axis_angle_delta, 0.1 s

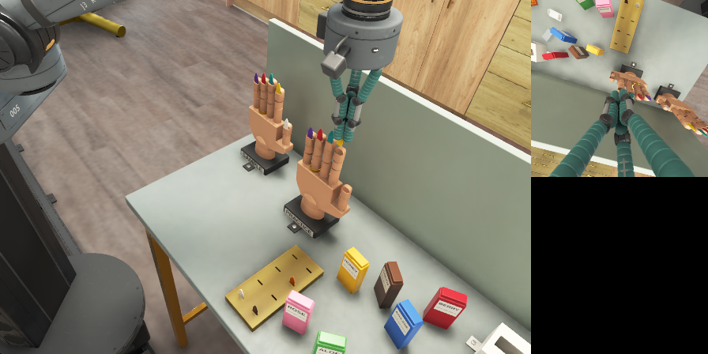R 714 7 266, 4 -4 -100, -96 -29 -2, 3. Base. Camera 625 -529 682, -5 70 -71, 99 11 4

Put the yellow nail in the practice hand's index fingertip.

position: 0.1 0.0 -0.3; rotation: 0.51 -0.86 -0.01 0.2; gripper: 0.0
base: 0.0 0.0 0.0
